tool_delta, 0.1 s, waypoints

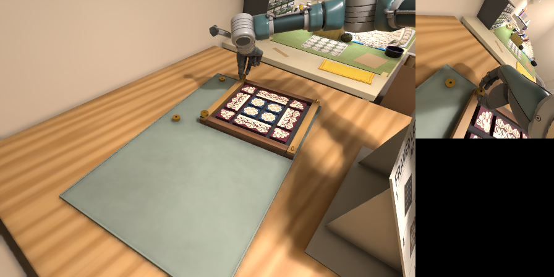R 149 458 894, 2 100 4, 45 -5 89, 19, tips 17 28 124, 25 61 126, 6 63 125, -10 43 56, -22 42 50. Base. Camera 522, 2 66 75, 100 -3 0

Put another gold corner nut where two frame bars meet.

R499500497501502446505t500498500i500502500m500503500r500499500l501499501 B500500500
